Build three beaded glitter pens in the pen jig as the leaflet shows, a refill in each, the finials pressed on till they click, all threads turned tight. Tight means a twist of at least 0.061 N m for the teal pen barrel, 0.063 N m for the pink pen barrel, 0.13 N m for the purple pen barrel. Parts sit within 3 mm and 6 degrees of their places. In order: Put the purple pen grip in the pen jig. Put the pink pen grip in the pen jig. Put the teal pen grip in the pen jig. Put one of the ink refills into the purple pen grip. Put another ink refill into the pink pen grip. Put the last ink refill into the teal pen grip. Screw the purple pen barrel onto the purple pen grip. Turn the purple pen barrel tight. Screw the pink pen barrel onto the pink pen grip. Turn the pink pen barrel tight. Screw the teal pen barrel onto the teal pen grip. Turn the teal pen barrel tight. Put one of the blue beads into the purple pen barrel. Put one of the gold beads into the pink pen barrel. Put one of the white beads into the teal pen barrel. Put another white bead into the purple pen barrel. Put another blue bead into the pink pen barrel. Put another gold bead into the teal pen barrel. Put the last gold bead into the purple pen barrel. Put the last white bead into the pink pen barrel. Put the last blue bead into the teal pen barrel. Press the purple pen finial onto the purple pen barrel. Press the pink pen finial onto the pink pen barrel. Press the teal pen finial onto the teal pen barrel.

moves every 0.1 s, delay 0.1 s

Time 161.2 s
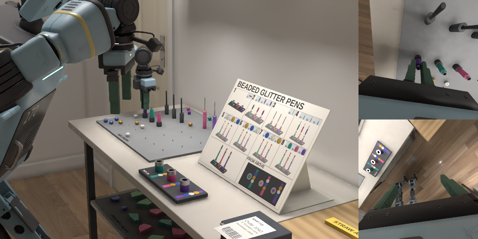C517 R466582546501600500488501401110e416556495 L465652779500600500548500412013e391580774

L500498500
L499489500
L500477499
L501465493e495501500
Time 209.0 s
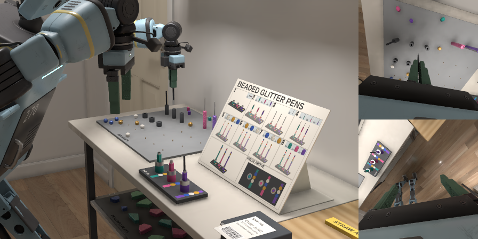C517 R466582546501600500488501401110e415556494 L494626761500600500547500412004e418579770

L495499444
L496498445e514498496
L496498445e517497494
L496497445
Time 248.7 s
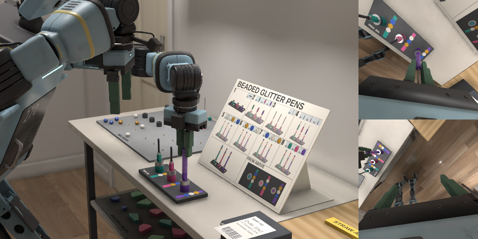C517 R466582546501600500488501401110e415556494 L503634599500600500569501428014e474582669

L500500500500556500500e500497500
L500500500499556499500
L500500501499555499500
L500500500500555500500
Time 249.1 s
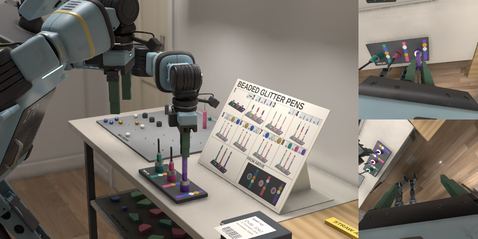C517 R466582546501600500488501401110e415556494 L503634599500600500494500400014e474581670

L501500500500555500500e500497498
L500500500500556499500
L500500500500556499500
L500500500500556500500
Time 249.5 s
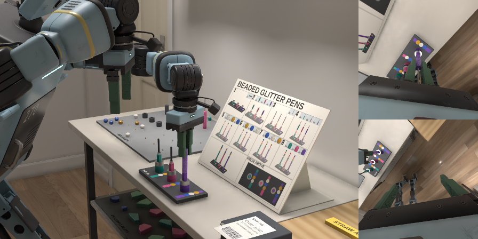C517 R466582546501600500488501401110e415556494 L503634599500600500423500436014e474581670

L501500500500555500500e500497499
L500500500500555499500
L500500500500556499500
L500500500500556500500
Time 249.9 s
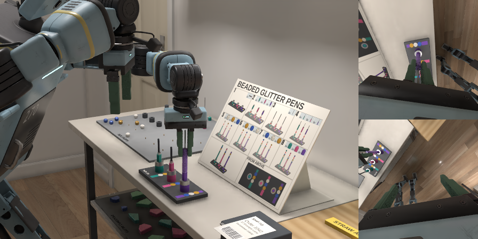C517 R466582546501600500488501401110e415556494 L503634599500600500401500512014e474581670

L501500500500555500500e499497501
L500500500500555499500
L500500500500556499500
L500500500500556500500
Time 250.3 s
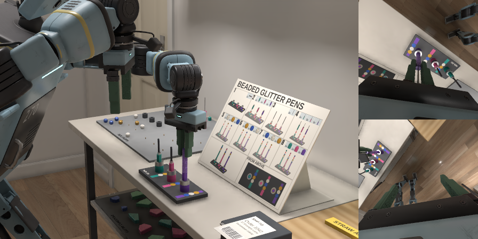C517 R466582546501600500488501401110e415556494 L503634599500600500441500581014e474580669

L500500500500555500500e500498500
L500500500500555500500
L500500500500556500500
L500500500500556500500e500499501
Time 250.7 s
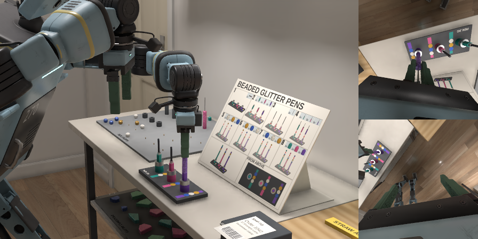C517 R466582546501600500488501401110e415556494 L503634599500600500519500598014e474580669

L500500500499555500500
L500500500499552500500
L500500500500533499500
hold
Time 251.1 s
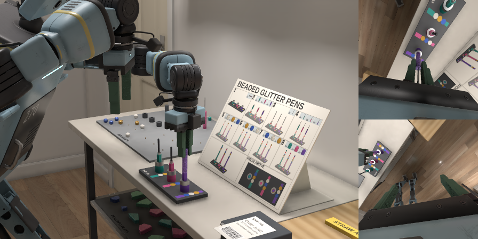C517 R466582546501600500488501401110e415556494 L503634599500600500581500558014e474580670

L500500500500502500500
hold
hold
L500500500500500500511
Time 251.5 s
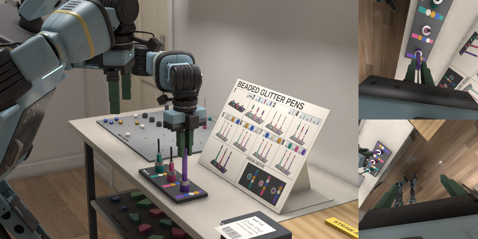C517 R466582546501600500488501401110e415556494 L503634599500600500584500554014e474580670

hold
hold
hold
L500500500500496500500
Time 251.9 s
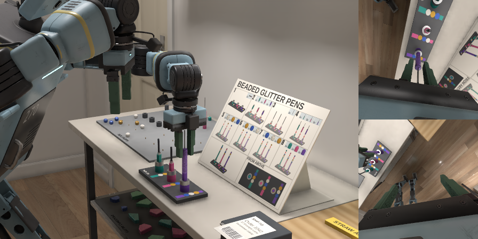C517 R466582546501600500488501401110e415556494 L503634599500600500584500554025e474580670

L500500500500477500500e500497500
L500500500500457500500
L500500500500447500500
L500501500500445500500e500500500
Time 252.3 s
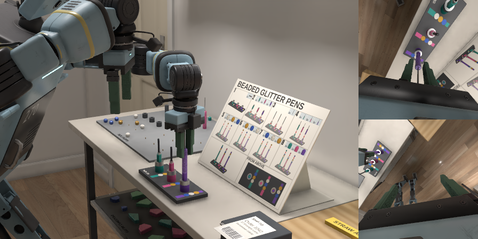C517 R466582546501600500488501401110e415556494 L503634599500600500554500584025e474580670

L500500500500444500500
L500499500500444501500
L500500500500444501500e500500500
L501500500500445500500
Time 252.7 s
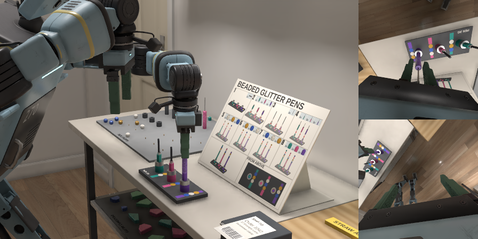C517 R466582546501600500488501401110e415556494 L503634599500600500475500597025e474580670

L500500500500445500500
L500500500500445501500e500500499
L500500500500444501500
L500500500501444500500
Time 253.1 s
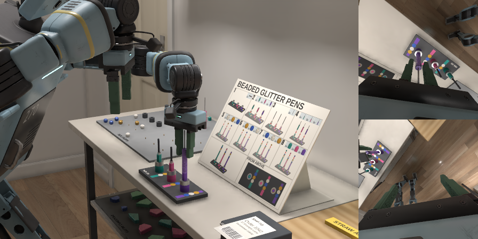C517 R466582546501600500488501401110e415556494 L504634599500600500413500548025e474580670

L500501500501445500500e499500500
L500499500500445500500
L500499500500444500500
L500500500500444501500e500500500
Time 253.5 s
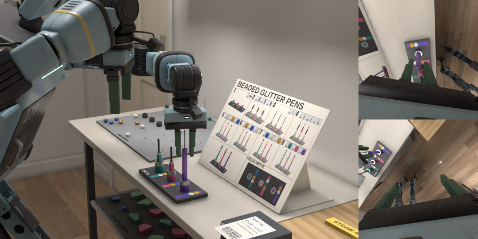C517 R466582546501600500488501401110e415556494 L503634599500600500405500469025e474581669

L500500500500445500500
L500500500500445500500
L500500500500445500500
L500500500500444500500e500499500
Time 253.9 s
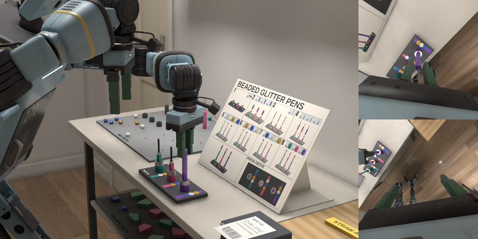C517 R466582546501600501488501401110e415556494 L503634599500600500457500410025e474581669

L500500500500444500500
L500500500500445500500
L500501500500445501500e499501501
L500500500500444501500
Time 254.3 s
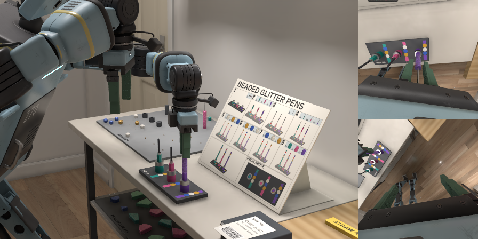C517 R466582546501600500488501401110e415556494 L503634599500600500537500407025e474581669

L500500500500444500500
L500501500500445500500e500501501
L500500500500445500500
L500499500500448500500
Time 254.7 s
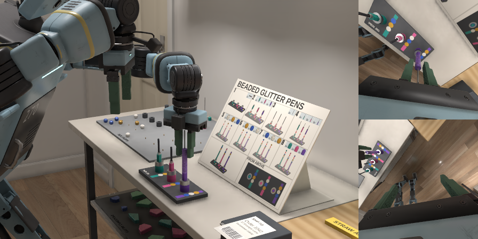C517 R466582546501600500488501401110e415556494 L504634599500600500593500463025e473582669

L500500500500467500500
L500500500500488500500
hold
L500500500500500500475
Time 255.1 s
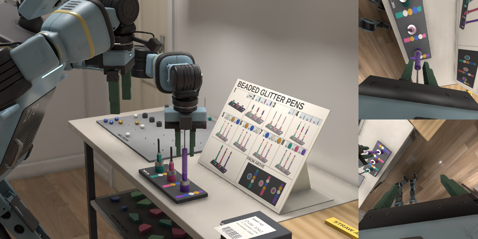C517 R466582546501600500488501401110e415556494 L503634599500600500600500502025e473582669

hold
hold
hold
L500500500500504500500
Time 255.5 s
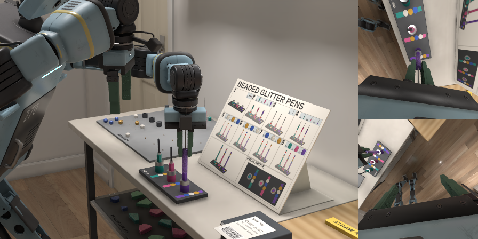C517 R466582546501600500488501401110e415556494 L503634599500600500600500502014e473582669

L500500500500522500500
L500500500500542500500e500496502
L500500500500552500500
L500500500500553500500
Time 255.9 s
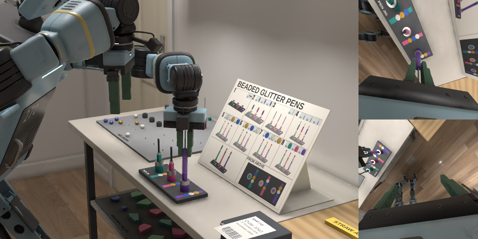C517 R466582546501600500488501401110e415556494 L503634599500600500592500462014e474582669

L500500500500553499500
L500500500500554499500e500497501
L501500501500554500500
L501500501500553500500
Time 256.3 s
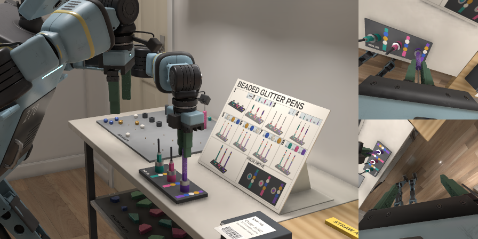C517 R466582546501600500488501401110e415556494 L503634599500600500538500408014e474581669

L501500500500553499500
L500500500500554499500e500497500
L500500500500554499500
L500500500500553500500
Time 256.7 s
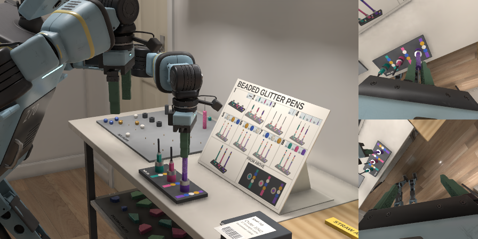C517 R466582546501600500488501401110e415556494 L503634599500600500462500408014e474581670

L500500500500545500500
L500500500500537500500e500497500
L500500500500533500500
L500500500500531499500
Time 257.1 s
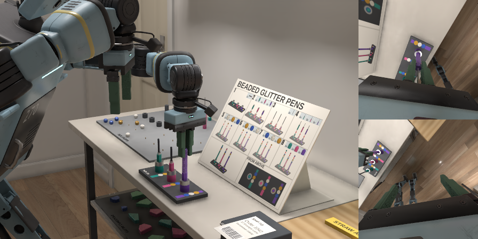C517 R466582546501600500488501401110e415556494 L503634599499600500415499447014e474581669

L500500500500531499500
L500500500500529500500
L500500500500519500500
hold
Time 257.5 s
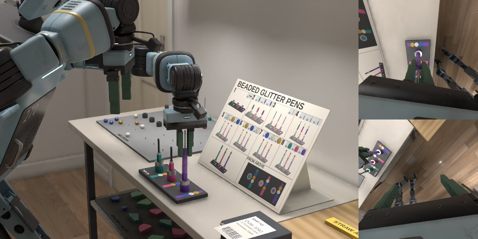C517 R466582546501600500488501401110e415556494 L503634599500600500401500486014e474581669

hold
hold
L501500501500487500500
L501500501500476500500e501497499
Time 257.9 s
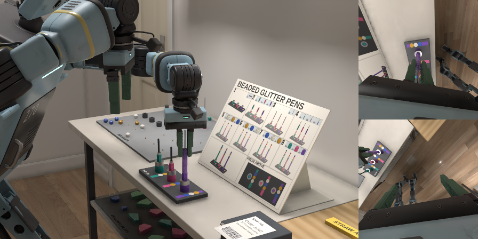C517 R466582546501600500488501401110e415556494 L503634599500600500401500486014e474581670

L500500500500480500500
L500500500501490500513
hold
hold
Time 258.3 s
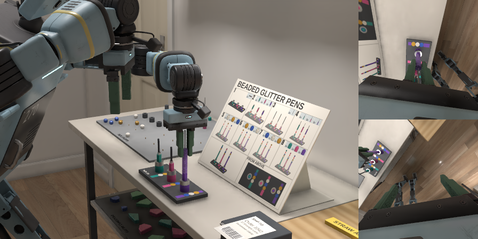C517 R466582546501600500488501401110e415556494 L504634599500600500407500463027e474580669

hold
L500498500
L500488500
L500474500
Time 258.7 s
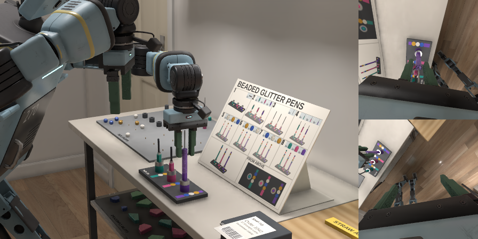C517 R466582546501600500488501401110e415556494 L503633599500600501407500463027e474579669

L500459500
L499451502500500500505
L496452512500498500500
L494462525500496500500e504480525
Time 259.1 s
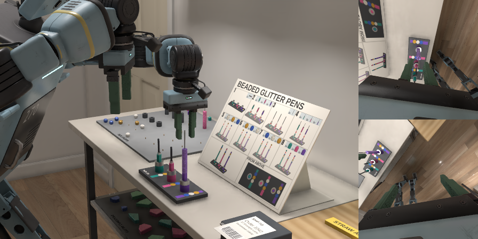C517 R466582546501600501488501401110e415556494 L503616599500600500407500463032e473570671

L492480538500493500500e506488542
L489497546500489500500
L487506550500486500500
L487507550500485501500
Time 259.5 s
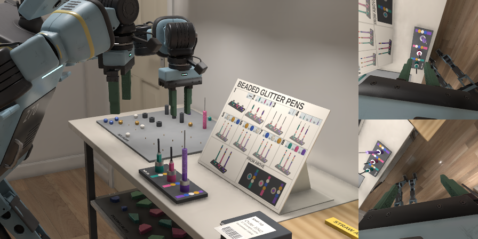C517 R466582546501600501488501401110e415556494 L499609616501600500413500451032e476568691

L488507550500484501500
L489507550500483501500e493504551
L490507551500483501500
L492507551501483501500
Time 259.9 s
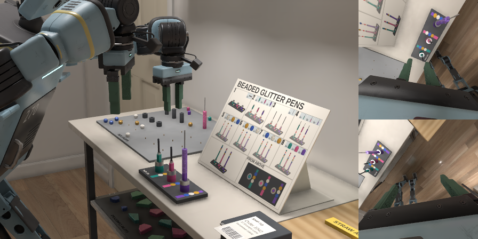C517 R466582546501600501488501401110e415556494 L494611637500600499427500432032e473571713

L495506551501482500500
L498506551500481500500
L501507551500481500500e478503543
L504507551500481501500
